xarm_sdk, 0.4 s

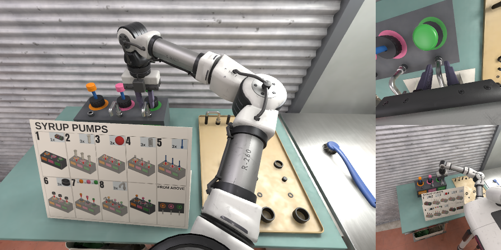R 753 160 187, 0 1 -100, -2 -100 -1, 28. Base. Camera 253 2 565, 72 2 -69, 2 -100 0
arm.set_servo_cartesian([752.7, 160.0, 187.1, -179.7, 0.1, -1.2])
arm.set_gripper_position(216)
base.move(0.0, 0.0, 0.0)

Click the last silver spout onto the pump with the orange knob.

arm.set_servo_cartesian([760.1, 135.1, 236.9, -180.0, 0.1, -8.8])
base.move(0.0, 0.2, 0.0)
